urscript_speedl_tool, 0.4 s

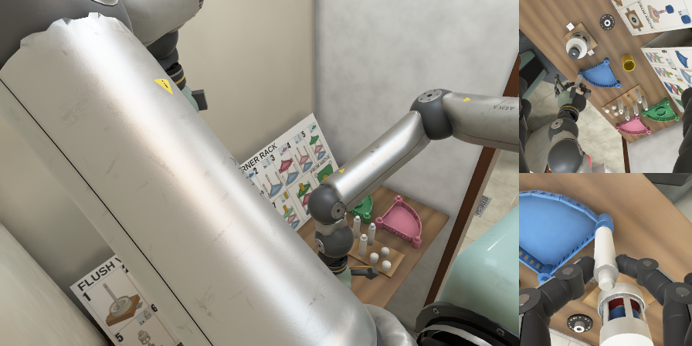R 83 793 437, 0 100 -1, -2 -2 -100, 13, tips 0 -16 144, 23 77 145, 0 15 146, -23 77 145. L -174 381 507, 1 100 -1, -10 1 100, 126, tips 0 76 145, 23 -74 147, 0 -74 147, -23 -74 147. Base. Camera 916, -8 64 76, 99 12 0

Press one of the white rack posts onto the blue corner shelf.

speedl(in_tool([-0.002, -0.001, 0.040, -0.03, -0.01, 0.00]), a=5) # right
rq_move(255) # right
set_thumb([0.000, 0.000, 0.000]) # right
set_index([0.000, 0.000, 0.000]) # right
set_middle([0.000, 0.000, 0.000]) # right
set_ring([0.000, 0.000, 0.000]) # right
speedl(in_tool([-0.001, 0.000, 0.000, 0.00, 0.00, 0.00]), a=5) # left
rq_move(0) # left
set_thumb([0.000, 0.000, 0.000]) # left
set_index([0.000, 0.000, 0.000]) # left
set_middle([0.000, 0.000, 0.000]) # left
set_ring([0.000, 0.000, 0.000]) # left
set_base([0.000, 0.000, 0.000])
